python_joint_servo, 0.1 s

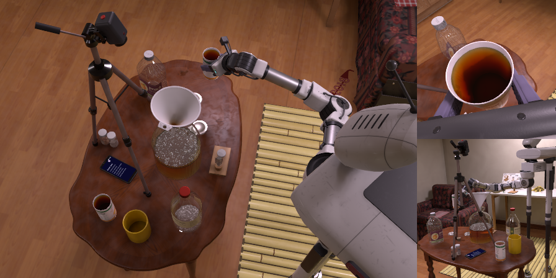R joints 64 75 -73 103 -127 66 31, 896 -128 292, 77 4 -64, 7 -100 2, 64. Torso joints 672. Base. Camera 45 622 1639, 38 -33 -86, -65 -76 0
arm.servo_j([1.120, 1.317, -1.271, 1.793, -2.219, 1.153, 0.546])
arm.gripper.move(0.064)
torso.move(0.672)
base.move(0.000, 0.000, 0.000)

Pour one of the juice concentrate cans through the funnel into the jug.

arm.servo_j([1.103, 1.398, -1.197, 1.845, -2.142, 1.246, 0.587])
arm.gripper.move(0.054)
